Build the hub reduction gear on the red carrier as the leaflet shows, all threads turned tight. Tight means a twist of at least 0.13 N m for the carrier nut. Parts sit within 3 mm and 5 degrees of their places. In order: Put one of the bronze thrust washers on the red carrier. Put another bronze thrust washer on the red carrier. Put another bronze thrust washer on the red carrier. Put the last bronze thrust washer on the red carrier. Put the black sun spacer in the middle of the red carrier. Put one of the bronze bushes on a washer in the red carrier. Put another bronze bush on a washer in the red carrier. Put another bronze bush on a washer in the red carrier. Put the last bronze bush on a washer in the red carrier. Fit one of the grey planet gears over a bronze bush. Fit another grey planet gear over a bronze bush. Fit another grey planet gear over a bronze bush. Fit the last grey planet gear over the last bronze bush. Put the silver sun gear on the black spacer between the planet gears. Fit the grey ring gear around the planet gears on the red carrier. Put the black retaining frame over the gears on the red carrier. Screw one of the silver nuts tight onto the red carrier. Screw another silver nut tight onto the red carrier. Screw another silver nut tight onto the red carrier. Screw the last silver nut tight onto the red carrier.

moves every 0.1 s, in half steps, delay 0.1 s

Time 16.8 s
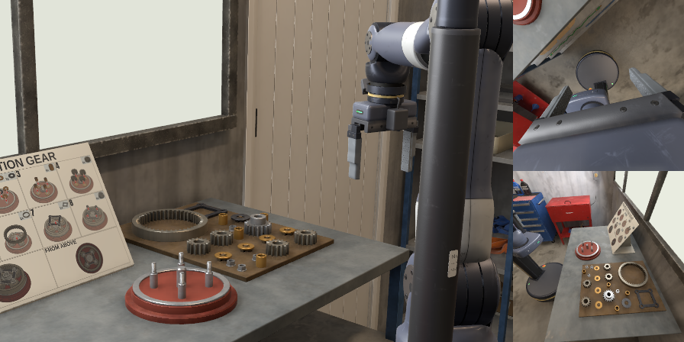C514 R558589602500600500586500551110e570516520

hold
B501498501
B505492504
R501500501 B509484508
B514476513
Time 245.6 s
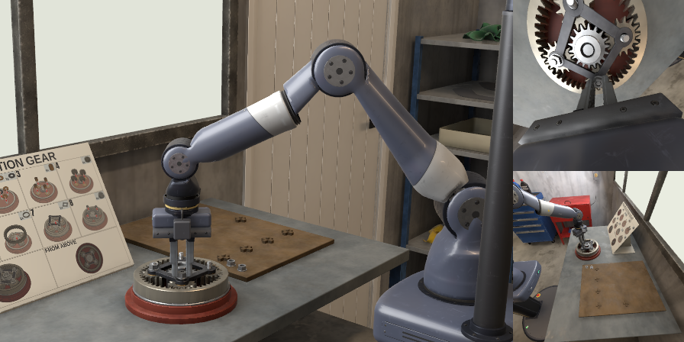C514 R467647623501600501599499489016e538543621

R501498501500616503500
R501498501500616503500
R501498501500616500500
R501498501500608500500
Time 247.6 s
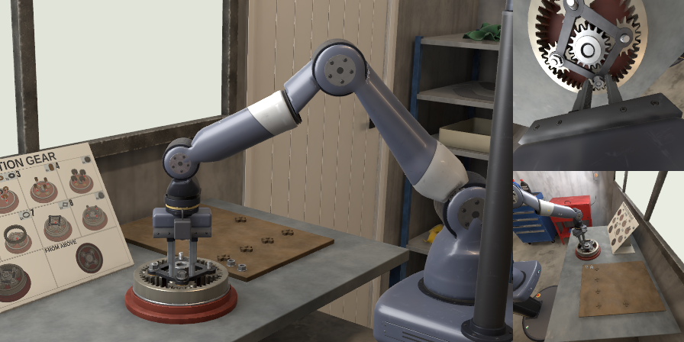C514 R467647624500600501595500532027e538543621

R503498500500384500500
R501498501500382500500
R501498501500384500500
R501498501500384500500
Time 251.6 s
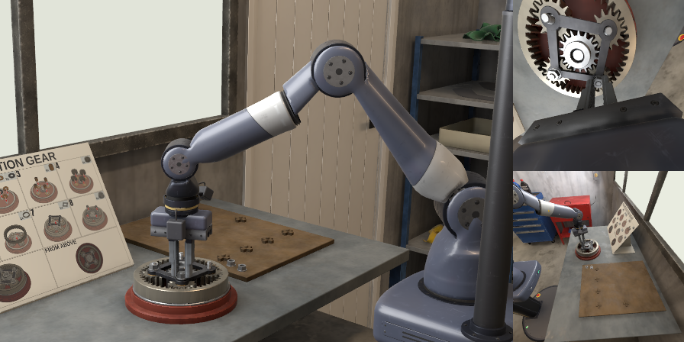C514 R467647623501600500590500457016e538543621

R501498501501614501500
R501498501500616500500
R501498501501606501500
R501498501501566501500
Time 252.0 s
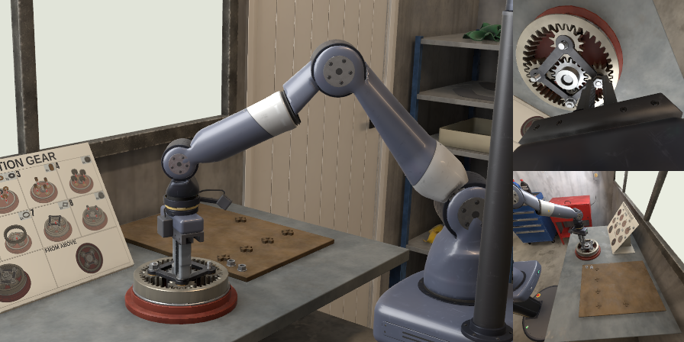C514 R467647623501600500527500404016e538543621

hold
R501498501500504500500
hold
hold
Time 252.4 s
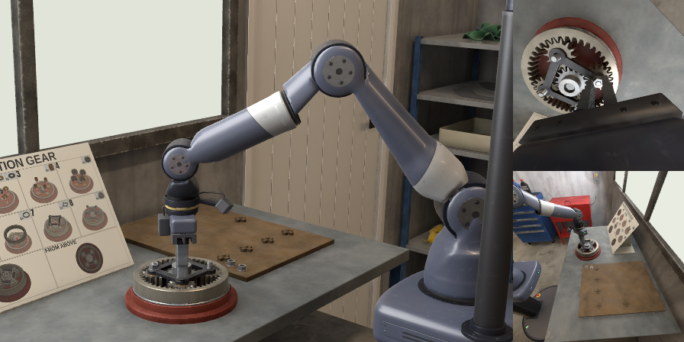C514 R467647623501600500517500401016e538543621

R501498501500488500511
R501498501500474500500
R504500501500456500500
R504500501500438500500
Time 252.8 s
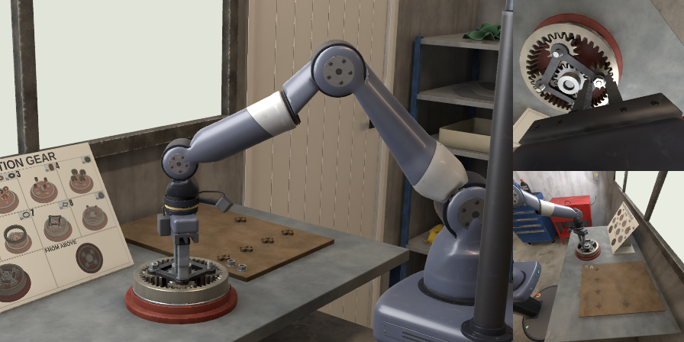C514 R467647624501600500536500407027e538543621

R503498500500414500500
R503498500500392500500
R503498500500384500500
R503498500500382500500
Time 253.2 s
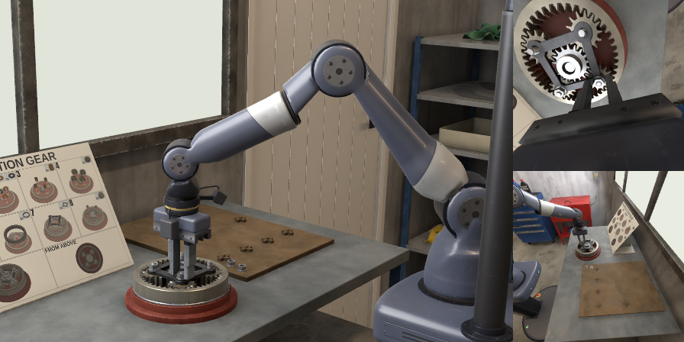C514 R467647624500600501590500456027e538543621

R503498500500384500500
R501498501500384500500
R501498501500384500500
R503498500500384500500
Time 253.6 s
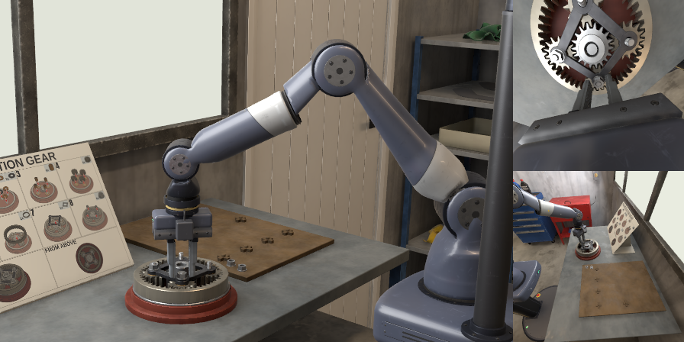C514 R467647624500600501591500542027e538543621

R503498500500384500500
R501498501500384500500
R501498501501382499500
R503498500501382499500
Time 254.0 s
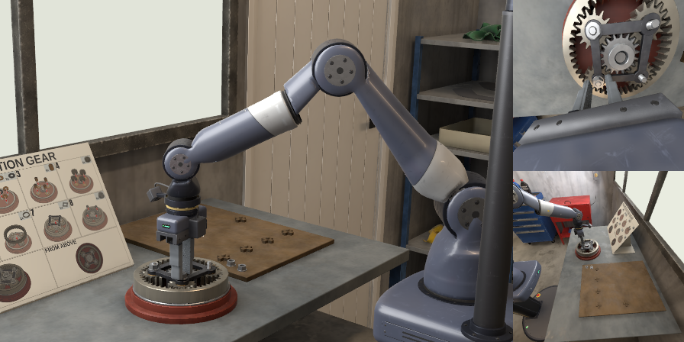C514 R467647624500600501525499597027e538543621

R503498500500382500500
R503498500500384500500
R501498501500384500500
R501500501500384500500
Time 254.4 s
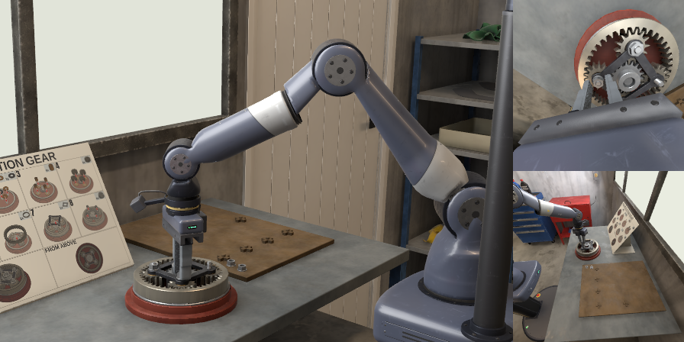C514 R467647623500600501441499581027e538543621

R503500500500382500500
R503498500500382500500
R503498500500384500500
R501498501500384500500
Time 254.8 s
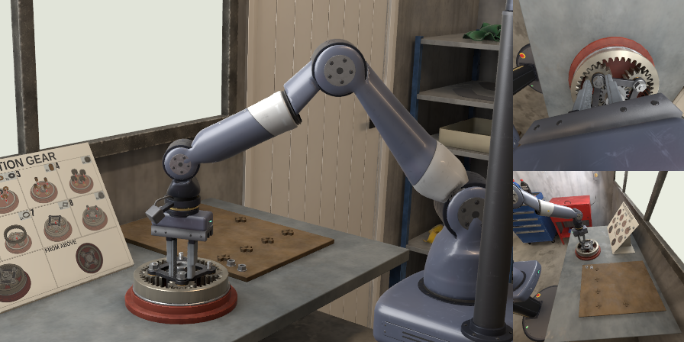C514 R467647623500600500400500505027e538543621

R501498501500384500500
R503498500500390500473
R503498500500432500500
hold
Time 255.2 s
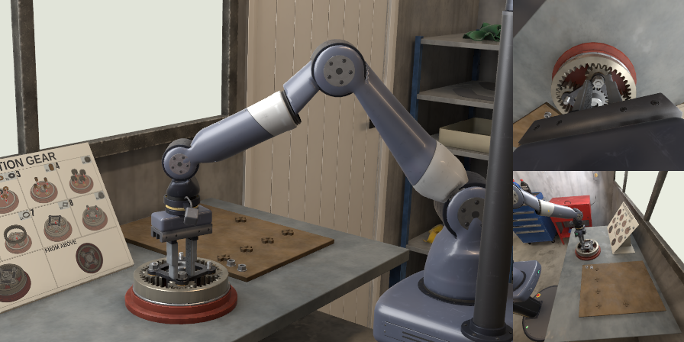C514 R467647623500600500422500437018e538543621

R503498500501498501500
hold
R503498500500500500500
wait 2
R501498501500548500500
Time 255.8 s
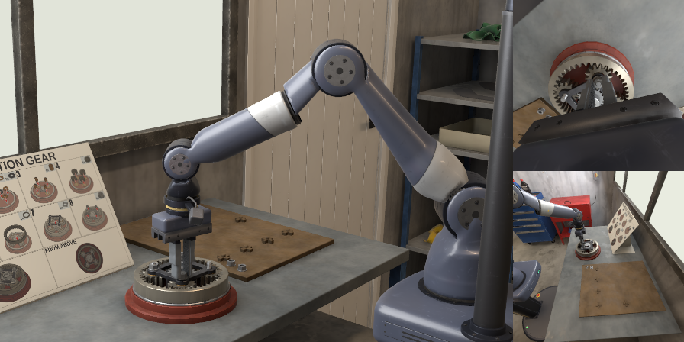C514 R467647623500600501423500436016e538543621

R501498501500598500500
R501498501500614500500
R501498501500616500500
R501498501499616501500
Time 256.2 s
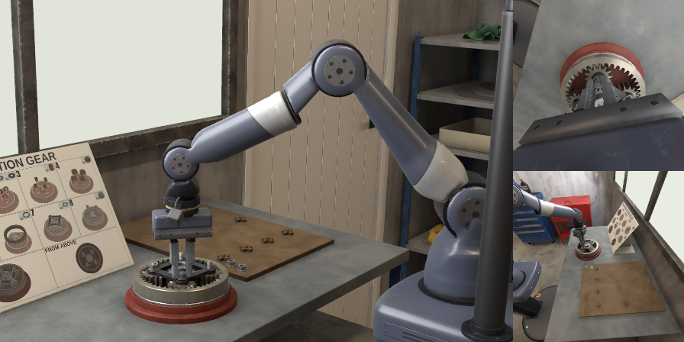C514 R467647623500600501400500499016e538543621

R501498501499616501500
R501498501501614501500
R501498501501614501500
R501498501500616500500
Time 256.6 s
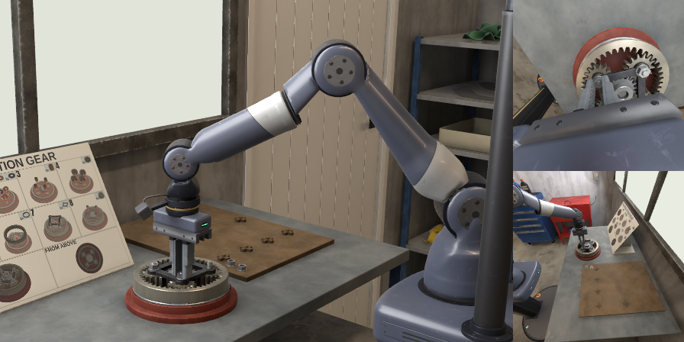C514 R467648623500600501435500576016e538543621

R501498501500616503500
R501498501500614503500
R501498501500616500500
R501498501500616500500
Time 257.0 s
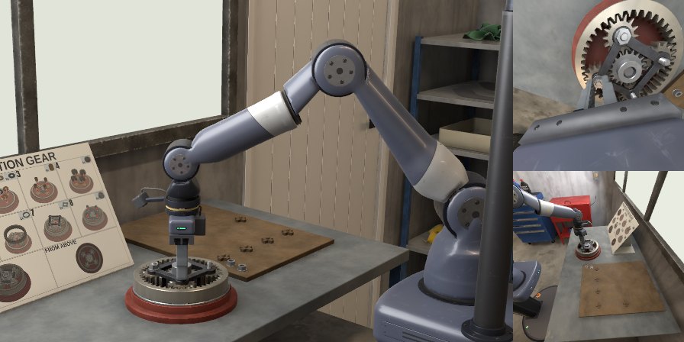C514 R467648623500600501516499599016e538543621

R501498501501614501500
R501498501501614501500
R501498501501616501500
R501498501500616503500
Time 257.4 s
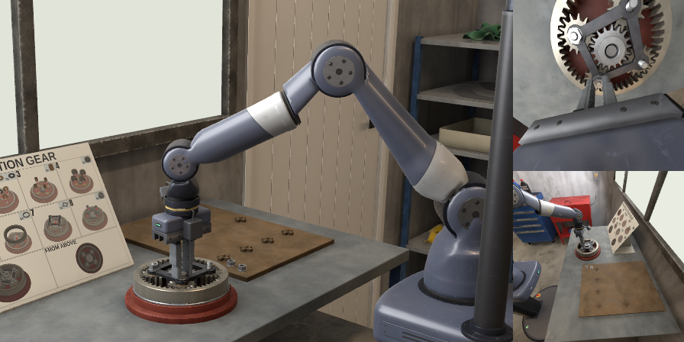C514 R467648623501600501586499551016e538544621

R501498501500614503500
R501498501500614500500
R501498501500616500500
R501498501501614501500
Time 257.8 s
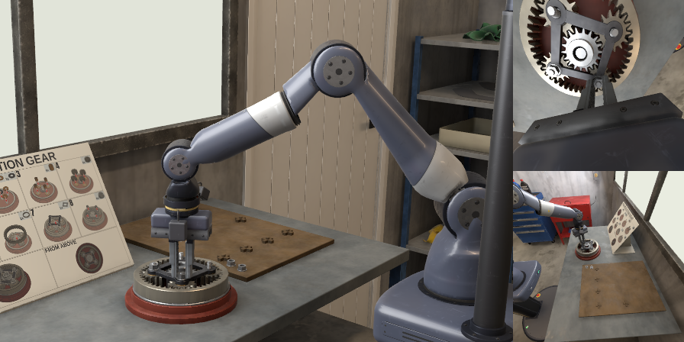C514 R467648623501600501594499467016e538544621

R501498501501614501500
R501498501501616501500
R501498501501606501500
R501498501501566501500
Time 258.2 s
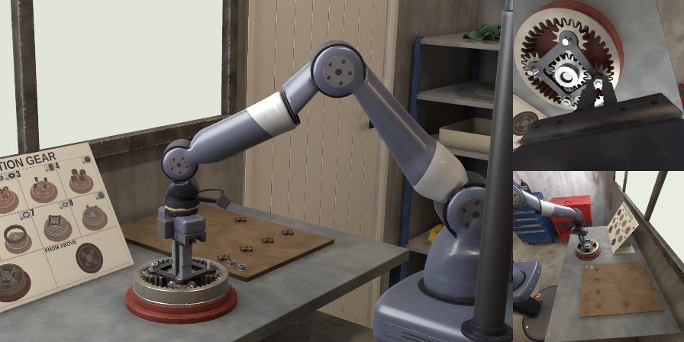C514 R467648623501600500536500407016e538544621

R501498501501522501500
hold
hold
R501498501500490500511
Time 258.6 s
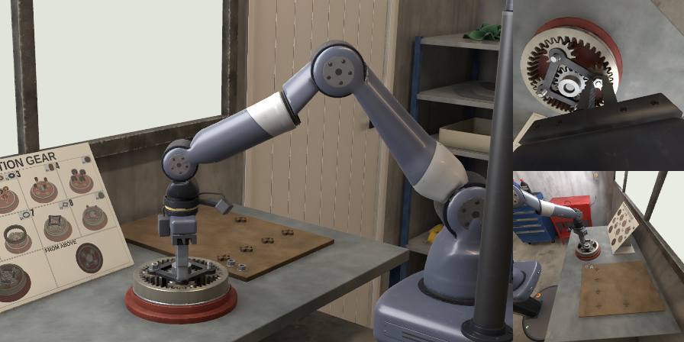C514 R467648623501600500517500402016e538544621

R501498501500476500500
R504498501501456501500
R503498500501436501500
R503498500500414500500
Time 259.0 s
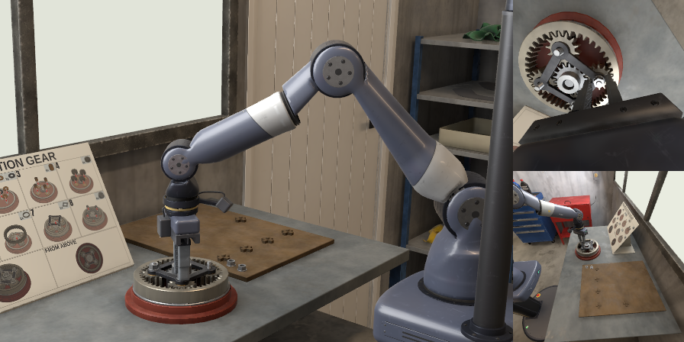C514 R467648624500600501541501409027e538543621

R503500500500394500500
R504500501500386500500
R503498500500384500500
R501498501500384500500
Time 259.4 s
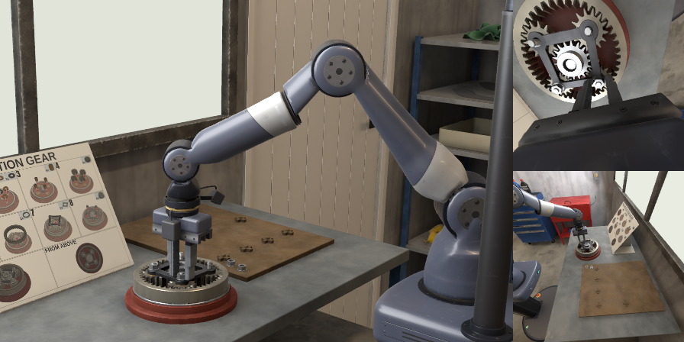C514 R467648623500600501594500466027e538543621

R501498501500382500500
R501498501501382499500
R503498500501384499500
R503498500499384499500
